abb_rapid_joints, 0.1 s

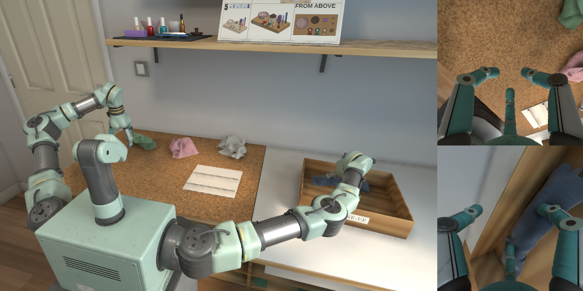R joints 96 64 -85 44 -97 60 -35, 659 -670 61, 76 -7 -65, -64 6 -76, 104, tips 0 -60 146, 52 30 147, -52 31 147. L joints 121 46 -96 88 -119 130 -2, 510 296 150, 9 0 -100, 100 4 9, 44, tips 0 30 146, 26 -15 147, -26 -15 147. Torso joints 129. Base. Camera -332 -365 666, 85 22 -47, 25 -97 1
T_ROB_R: MoveAbsJ [95.8,63.7,-84.7,43.9,-97.1,59.6,-35.2], vmax, fine, tool0;
T_ROB_R: g_MoveTo 104.2;
T_ROB_R: Set_thumb [0.0,-60.1,146.4];
T_ROB_R: Set_index [52.1,29.7,146.6];
T_ROB_R: Set_middle [-51.8,30.6,146.8];
T_ROB_L: MoveAbsJ [121.4,46.0,-96.1,87.7,-118.9,129.8,-1.9], vmax, fine, tool0;
T_ROB_L: g_MoveTo 43.6;
T_ROB_L: Set_thumb [0.0,30.1,146.4];
T_ROB_L: Set_index [25.6,-14.8,146.7];
T_ROB_L: Set_middle [-25.8,-14.8,146.8];
Set_torso [128.9];
Set_base [0.0,0.0,0.0];

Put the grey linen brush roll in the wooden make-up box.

T_ROB_R: MoveAbsJ [95.7,65.2,-85.0,46.8,-97.8,59.2,-33.5], vmax, fine, tool0;
T_ROB_R: g_MoveTo 105.0;
T_ROB_R: Set_thumb [0.0,-60.3,146.3];
T_ROB_R: Set_index [51.8,29.5,146.6];
T_ROB_R: Set_middle [-52.7,32.5,146.6];
T_ROB_L: g_MoveTo 43.9;
T_ROB_L: Set_thumb [0.0,30.5,147.2];
T_ROB_L: Set_index [25.8,-14.8,146.7];
T_ROB_L: Set_middle [-26.3,-15.0,147.0];
Set_base [0.0,-0.2,0.0];
